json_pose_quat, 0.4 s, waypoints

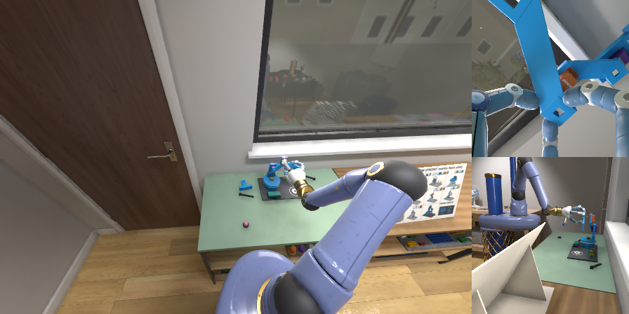R 609 -179 1038, 100 4 -8, -6 96 -27, 27, tips 0 -21 131, 22 11 132, -17 10 131. Base. Camera 23 145 1622, 75 -6 -66, -8 -100 0
{"arm": {"position": [0.609, -0.179, 1.038], "rotation": [0.675, -0.115, 0.725, -0.076], "gripper": 0.027, "thumb": [0.000, -0.021, 0.131], "index": [0.022, 0.011, 0.132], "middle": [-0.017, 0.010, 0.131]}, "base": [0.000, 0.000, 0.000]}

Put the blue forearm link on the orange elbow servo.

{"arm": {"position": [0.617, -0.181, 1.033], "rotation": [0.686, -0.077, 0.721, -0.061], "gripper": 0.012, "thumb": [0.000, -0.019, 0.130], "index": [0.005, 0.005, 0.120], "middle": [-0.007, 0.011, 0.127]}}
